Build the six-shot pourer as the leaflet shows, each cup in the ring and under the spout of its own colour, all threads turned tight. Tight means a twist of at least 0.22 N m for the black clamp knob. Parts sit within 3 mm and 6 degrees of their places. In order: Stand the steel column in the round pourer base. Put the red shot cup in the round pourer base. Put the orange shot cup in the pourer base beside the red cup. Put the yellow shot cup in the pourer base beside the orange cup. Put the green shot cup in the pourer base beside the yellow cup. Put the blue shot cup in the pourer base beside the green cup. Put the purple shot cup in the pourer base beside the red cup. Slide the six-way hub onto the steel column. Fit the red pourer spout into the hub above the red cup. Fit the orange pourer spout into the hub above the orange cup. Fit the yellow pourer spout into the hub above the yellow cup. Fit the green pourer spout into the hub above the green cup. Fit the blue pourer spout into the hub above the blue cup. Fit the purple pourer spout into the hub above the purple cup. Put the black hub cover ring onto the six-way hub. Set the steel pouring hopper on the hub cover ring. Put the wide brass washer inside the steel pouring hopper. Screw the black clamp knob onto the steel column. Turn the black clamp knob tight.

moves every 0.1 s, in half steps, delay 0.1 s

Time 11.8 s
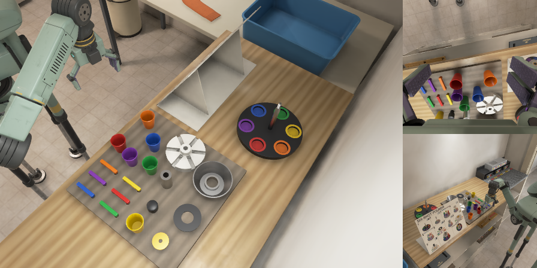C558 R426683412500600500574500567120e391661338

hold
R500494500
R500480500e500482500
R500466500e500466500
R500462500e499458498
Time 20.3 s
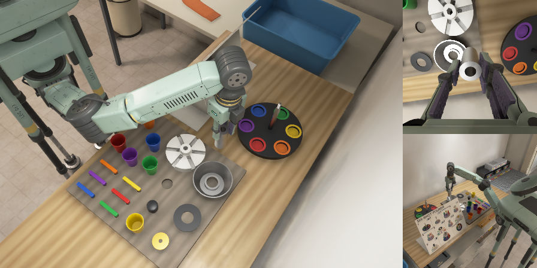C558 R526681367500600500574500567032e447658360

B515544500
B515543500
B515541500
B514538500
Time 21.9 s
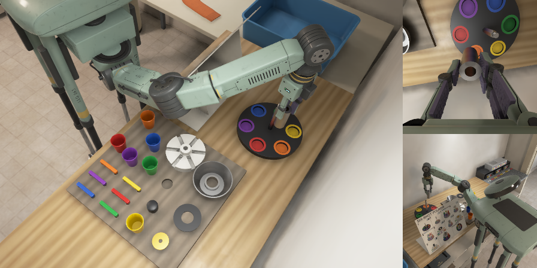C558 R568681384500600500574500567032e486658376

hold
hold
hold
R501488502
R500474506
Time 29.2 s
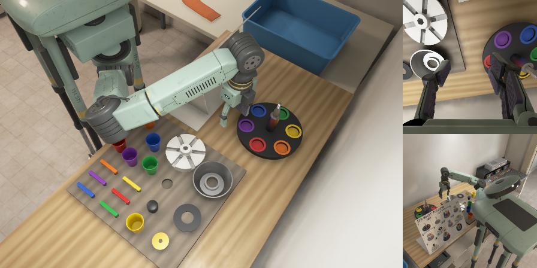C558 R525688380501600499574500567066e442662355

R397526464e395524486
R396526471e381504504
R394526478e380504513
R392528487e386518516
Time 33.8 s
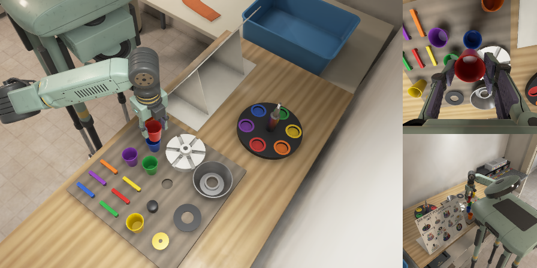C558 R480692371499600500574500567047e396660365

R611518497
R613518502
R611518507e607500472
R610518512e611514471
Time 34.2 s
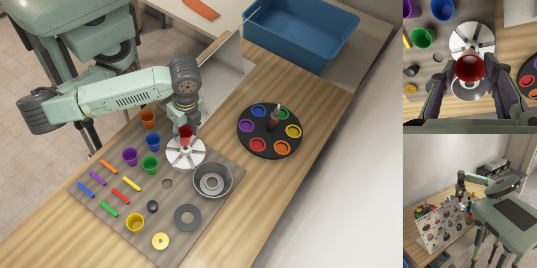C558 R500695371499600500574501567047e418657359

R610518516e611512481
R612518522e608500496
R607518526
R610516527e609514504
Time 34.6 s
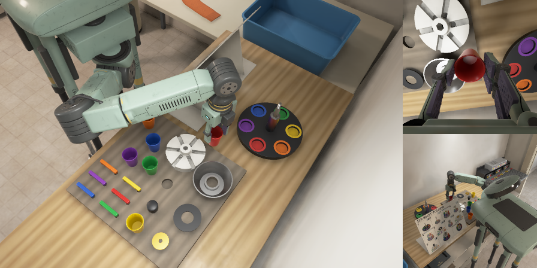C558 R523698375499600500574500567047e441658357

R607518526e612530505
R605518527e607526513
R598518525
R589514523
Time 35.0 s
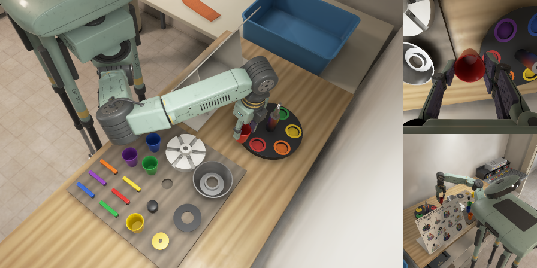C558 R545702381499600501574500567047e463663360

R567512516
R540508510
R519504503
R507502501
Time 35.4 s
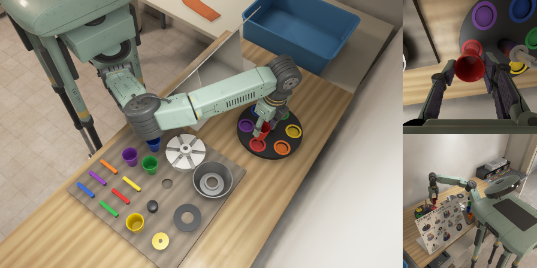C558 R557704384500600500574500567047e472664363

hold
hold
R500510500
R500522500
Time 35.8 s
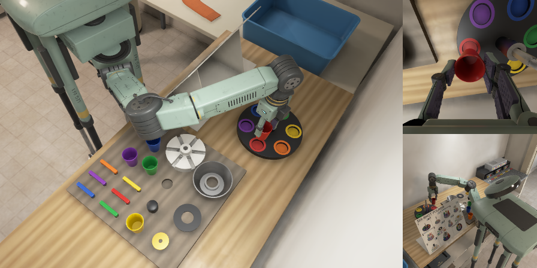C558 R557704384500600500574500567047e472664363

R498542501
R499556503
R498556501
R500542500
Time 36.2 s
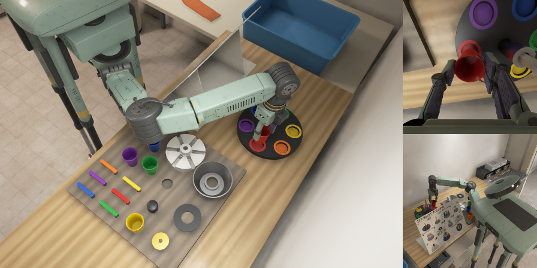C558 R557715384500600500574500567047e472669361

R500528500
R500520500500500500514
R500512500
R500506500
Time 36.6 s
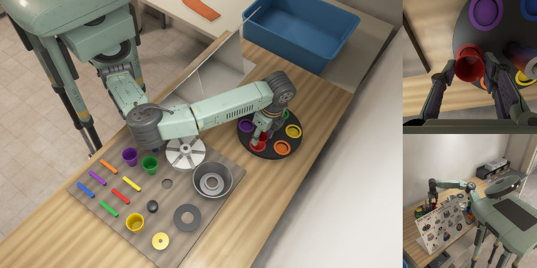C558 R557719384500600500574500567050e471671360

hold
hold
hold
R500488500
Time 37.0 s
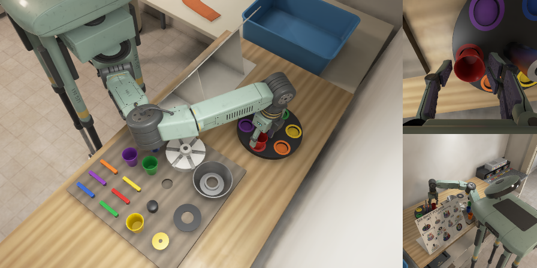C558 R557719384500600500574500567061e471671360

R500472500
R493450499
R483440496503502501506
R458450491503504503500
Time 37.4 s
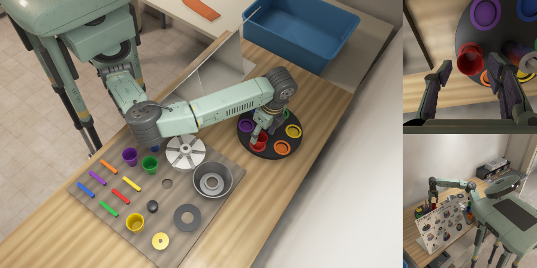C558 R556711384500600501574500567061e470667361

R431470484504504505500
R408490479504504505500
R399498478507506506500
R392504478507506506500e402502475
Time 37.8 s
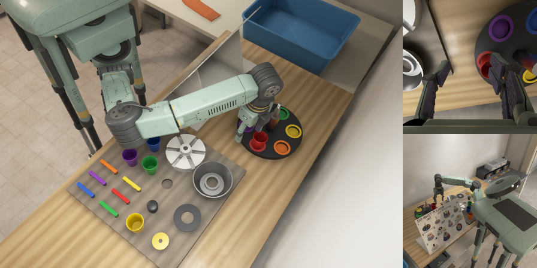C558 R536707380497600504577500564067e455666356

R390504477507506508500e399506478
R389504476507506508500e398510483
R392504477509506507500e400514488
R391504481507506508500
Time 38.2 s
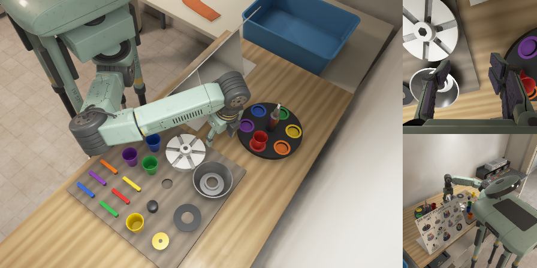C558 R516707375494599509579500561067e434667352

R388504489507506506500
R389504503507504506500
R391504518509504507500
R398504535509506507500e410512519
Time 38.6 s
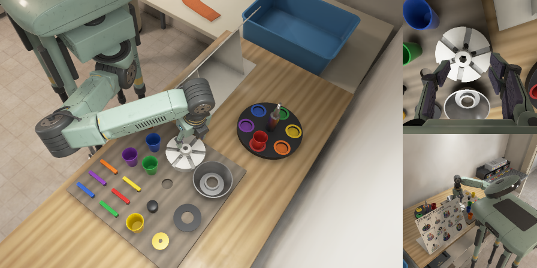C558 R493708376491599514581499558067e413672353

R402504550507506508500e415506525
R409504564507506508500e425502528
R417504572509506507500
R426502573509504505500
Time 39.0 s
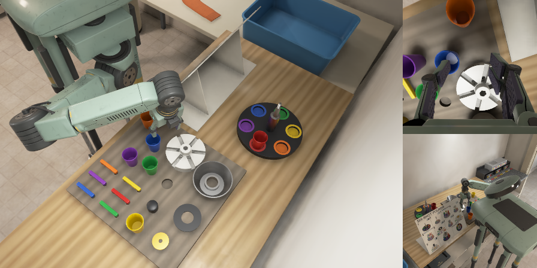C558 R472709390488597519584500554067e396673359

R434502567506504504500
R453502549e463502521
R471502531503502503500e477500513
R487502516e491500506
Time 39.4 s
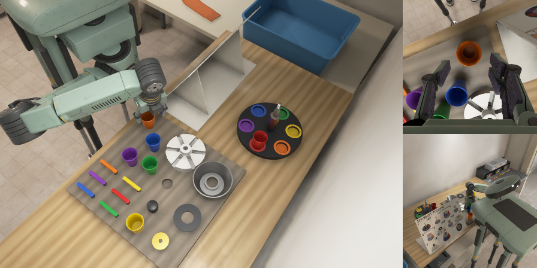C558 R464709398487597521585500553067e388674363

Re498500501
hold
hold
R499510503
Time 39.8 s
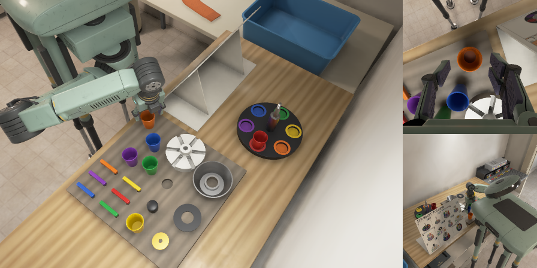C558 R463709399486597522585500553067e387674363

R496520506
R494530507
R493536509
R494530507
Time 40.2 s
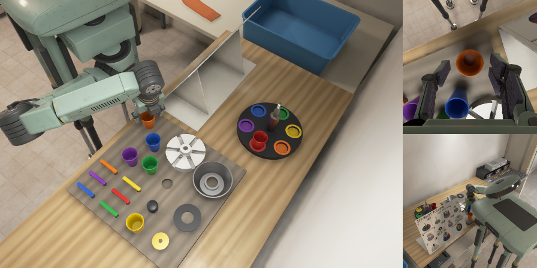C558 R462715401486597522585500553067e386677363

R496520506502500499477e491508504
R499512503
hold
R500502500
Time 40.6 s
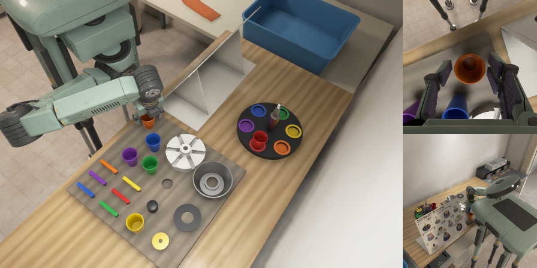C558 R462718401486596522585500553054e385678363

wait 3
R500500500500500500496
hold
hold
R500488500
R500472500
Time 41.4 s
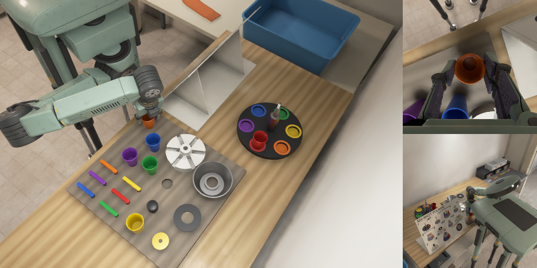C558 R462718401486596522585500553047e385678363

R503446497498506501500
R510424494500512500500e508452514
R526414483501518502500e518442512
R542414470501522502500e531440507
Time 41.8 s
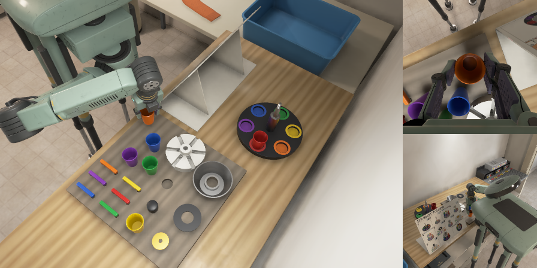C558 R463705400488597523588500548047e387669365

R565438457500522500500e546448497
R580464447500522500500e556456490
R591486442500524500500e565466485
R598500444499524498500e572478480
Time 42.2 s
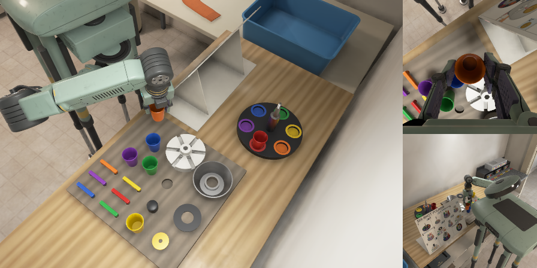C558 R479693390491596526595500531047e399660364

R602508453497524499500e583504465
R604510465497524499500e588506467
R611510475497524499500e595512468
R612510483497524499500e597514474
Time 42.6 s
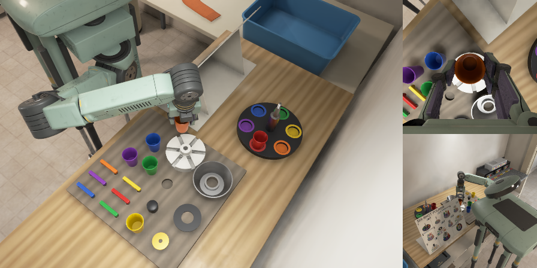C558 R498695382495596526599501517047e417660357

R613510491499524498500
R611508497499524498500e595508490
R613508502499524496500e600516492
R616510503499524496500e597512500
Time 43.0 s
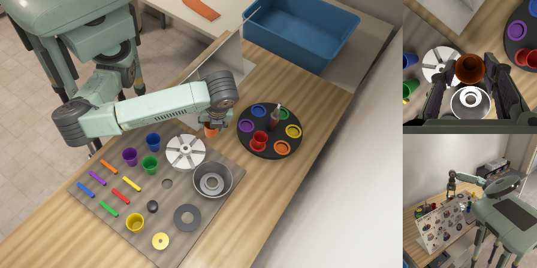C558 R524696381500596527600501498047e438663354

R613510502499524498500
R615508501497524499500
R615510501497524499500
R616512503499526498500
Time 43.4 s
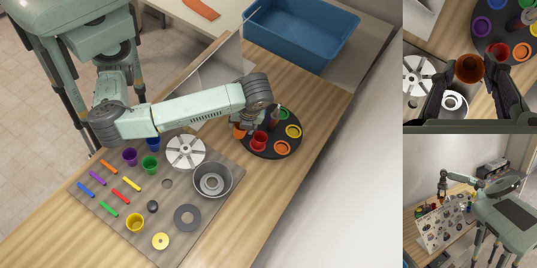C558 R544697381503596526599501484047e458662358

R613512502499526498500
R611512503499524498500
R602516502497520499500
R590520503497518497500
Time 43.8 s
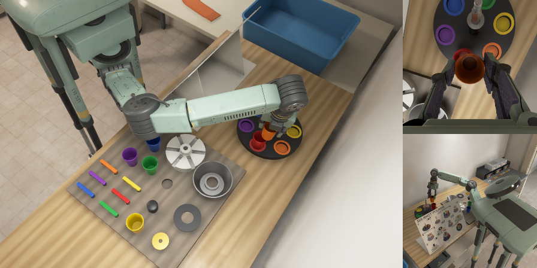C558 R567699381507596526595502467047e478664366

R563522501
R537520500
R517514500
R506506500500502500500
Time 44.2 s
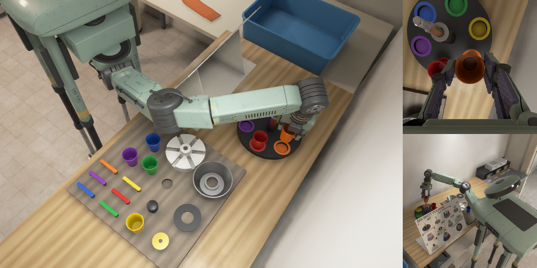C558 R578703382510597524592500462047e485667370

R500502500
hold
R500502500
R499510498
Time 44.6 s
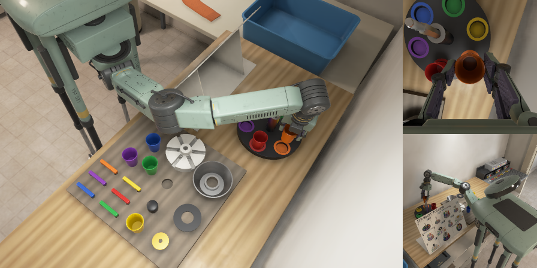C558 R578704382510597524592500461047e485667370

R499522498
R499542498
R500556500
R500554500
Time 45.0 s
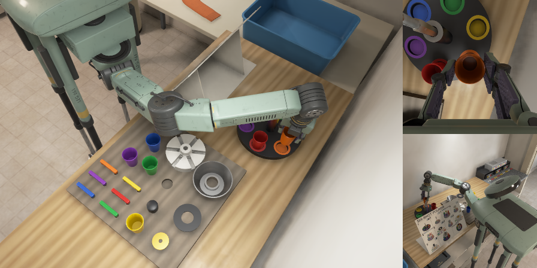C558 R578710381510597524592500461047e484670368

R500544500
R499528498
R499520498500500500514
R500512500
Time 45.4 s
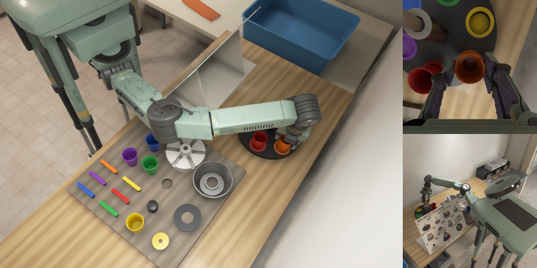C558 R578718381510597524592500461047e483673366

R501506502
hold
hold
hold
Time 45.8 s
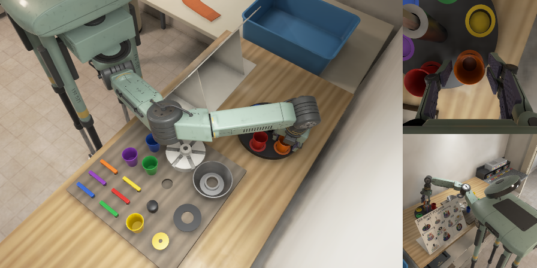C558 R578719382510597524592500461061e483674366

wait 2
R499488496
R494470491
R486446482
R474430472500500500506
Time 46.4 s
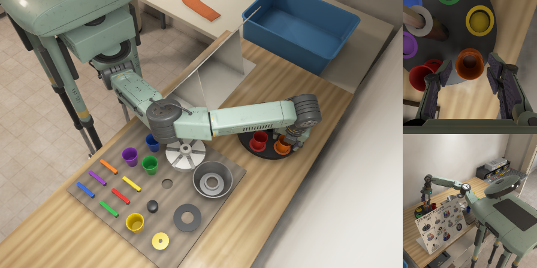C558 R577713380510597524592500461061e482671366

R448436456e456464487
R424452444502500499500
R409478439
R405496439
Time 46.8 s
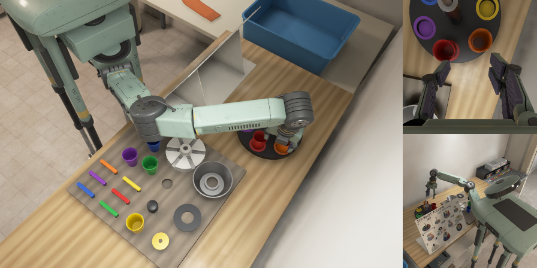C558 R563703369511596525592500461067e469666361

R400504439
R398506439503498501500
R398506439
R398508439503500501500e406504481
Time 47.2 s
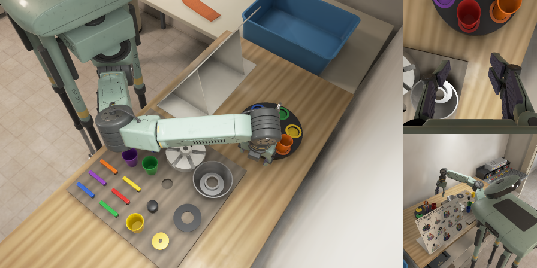C558 R542704357511596525592500461067e449667354

R398508439
R398508439
R398508439503500501500
R400508439
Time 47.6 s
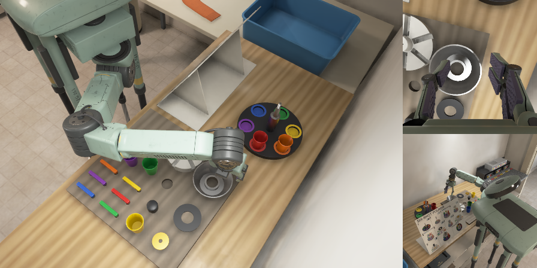C558 R521705344511596526592500461067e430669352

R403506442
R402506442502498499500
R401506441e433510510
R397508438e436506513
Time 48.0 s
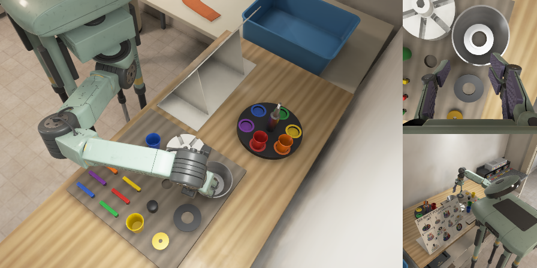C558 R501707332512595527592499461067e414672353

R401508441501500502500
R401508441
R401506441
R401506441501500502500
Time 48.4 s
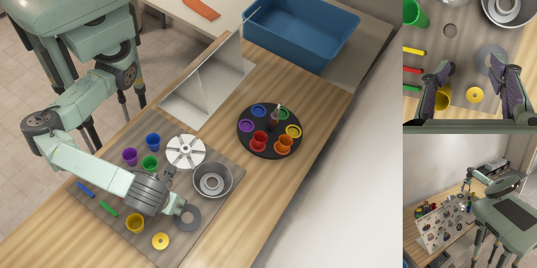C558 R477708318512595528592500461067e403674355

R410506448503500501500e470490516
R424506455e477478518
R443502465
R457502474
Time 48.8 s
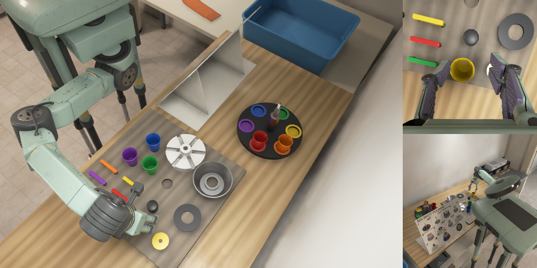C558 R463709310512595529592500461067e398672358

R477504486
hold
hold
R503508503
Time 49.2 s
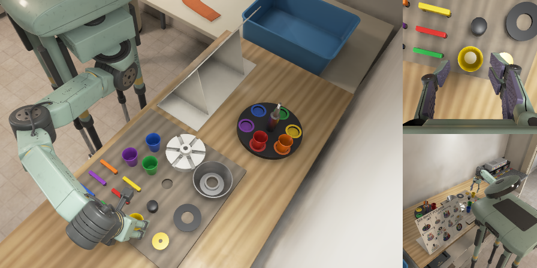C558 R460710308512595529592500461067e397673358

R505520507
R504530511
R505534513
R504528511
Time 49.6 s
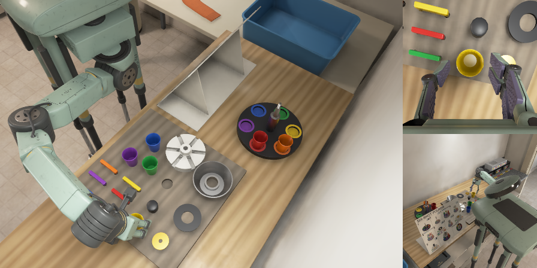C558 R461715310512595529592500461067e395675358

R505520507500500500476
R501512504
hold
R500502500
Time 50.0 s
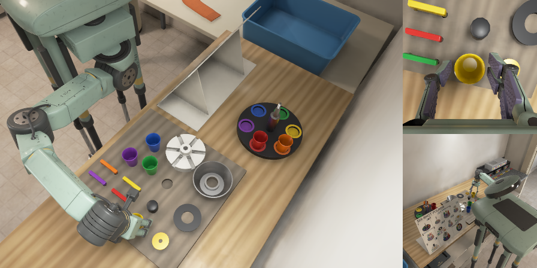C558 R462718311511595529592501461054e394677358

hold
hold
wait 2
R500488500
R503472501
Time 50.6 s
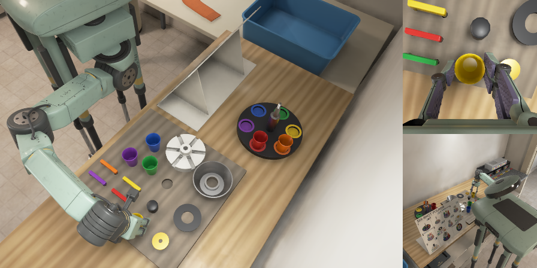C558 R462716311512595529592500461047e395676358

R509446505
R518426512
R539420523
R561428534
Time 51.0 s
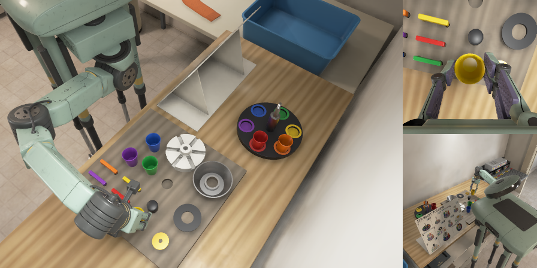C558 R466703314512595528592500461048e399670359

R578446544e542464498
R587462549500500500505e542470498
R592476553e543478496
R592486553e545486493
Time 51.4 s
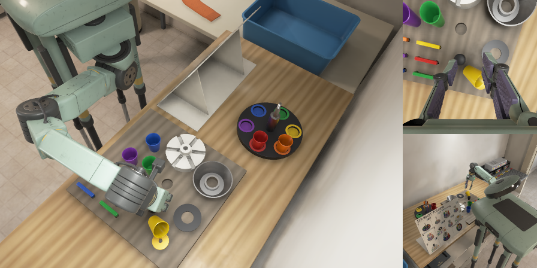C558 R486694325511595528592501461043e408663358

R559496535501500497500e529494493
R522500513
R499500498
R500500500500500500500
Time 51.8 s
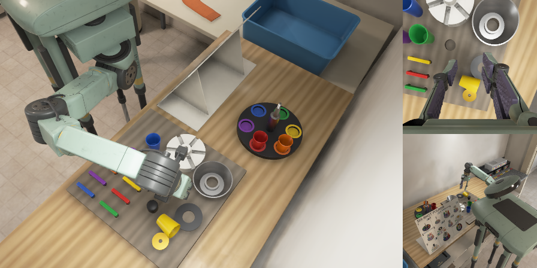C558 R491694328512595529592500461043e412663357

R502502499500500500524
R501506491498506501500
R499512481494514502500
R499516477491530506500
